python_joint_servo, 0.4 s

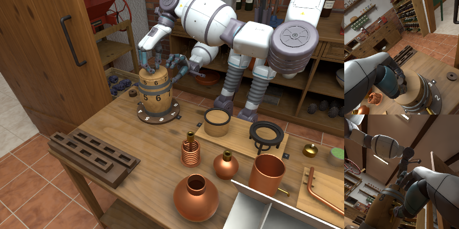R joints -18 14 -12 102 1 47 7, 448 -115 137, 93 34 -10, 10 4 99, 68, tips 22 12 153, 34 100 154, 9 101 154. L joints 61 24 -75 114 22 -97 81, 577 -71 234, 1 -1 -100, -100 -8 -1, 16, tips 21 -36 153, 30 -75 155, 6 -69 155. Torso joints 568. Base. Camera 996 644 654, -44 -63 -64, -79 61 -6
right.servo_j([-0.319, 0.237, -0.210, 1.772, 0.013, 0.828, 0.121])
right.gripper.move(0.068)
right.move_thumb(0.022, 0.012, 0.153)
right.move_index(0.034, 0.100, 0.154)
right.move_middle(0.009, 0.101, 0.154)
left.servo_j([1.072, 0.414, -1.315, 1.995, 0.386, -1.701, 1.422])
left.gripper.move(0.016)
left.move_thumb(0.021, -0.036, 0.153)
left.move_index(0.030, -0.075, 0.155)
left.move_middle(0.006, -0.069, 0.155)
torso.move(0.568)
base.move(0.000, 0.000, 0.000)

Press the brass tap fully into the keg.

right.servo_j([-0.283, 0.225, -0.217, 1.744, 0.011, 0.831, 0.120])
right.gripper.move(0.054)
right.move_thumb(0.021, 0.018, 0.154)
right.move_middle(0.009, 0.100, 0.154)
left.servo_j([1.070, 0.414, -1.314, 1.988, 0.392, -1.694, 1.419])
left.gripper.move(0.001)
left.move_thumb(0.023, -0.050, 0.149)
left.move_index(0.030, -0.064, 0.151)
left.move_middle(0.006, -0.066, 0.153)
